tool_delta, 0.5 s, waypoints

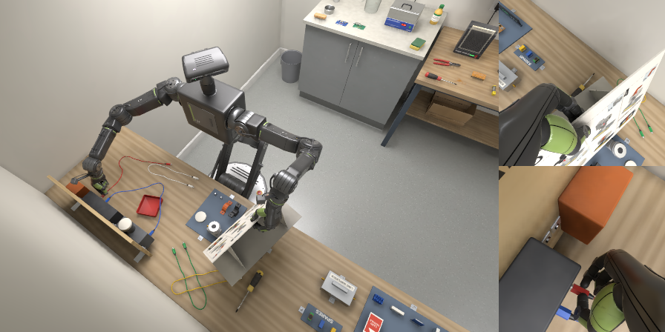R -838 1297 646, 31 82 -47, -74 52 43, 0, tips 15 37 106, 19 58 107, 6 45 62, -10 43 55, -22 42 51. L -36 960 361, -67 71 18, -31 -50 81, 0, tips 15 -43 121, 19 -56 124, 6 -54 122, -10 -44 56, -22 -42 51. Base. Camera 1364, -5 85 53, 100 5 0

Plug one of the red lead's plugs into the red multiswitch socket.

R456498489500500500499t508521485i505478483m500501498r499501498l500501498 L501500500500500500500t504455463i500520490m499519488r500500501l501501501 B500500500
